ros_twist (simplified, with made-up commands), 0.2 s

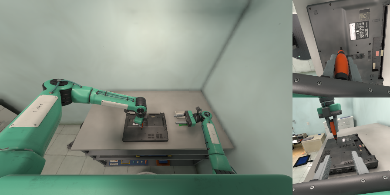R 525 -228 118, -1 99 -12, 100 1 0, 50. L 489 34 124, 0 1 -100, 95 -30 0, 26. Base. Head 0 46. Camera 135 -1 759, 69 0 -72, 0 -100 0

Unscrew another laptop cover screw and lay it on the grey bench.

right_twist: {linear: {x: 0.000, y: 0.000, z: 0.000}, angular: {x: 0.00, y: 0.00, z: 0.00}}
right_gripper: {position: 0.050}
left_twist: {linear: {x: 0.000, y: 0.000, z: 0.000}, angular: {x: -0.01, y: 0.00, z: 2.24}}
left_gripper: {position: 0.000}
cmd_vel: {linear: {x: 0.000, y: 0.000}, angular: {z: 0.00}}
head: {pan: 0.00, tilt: 0.00}
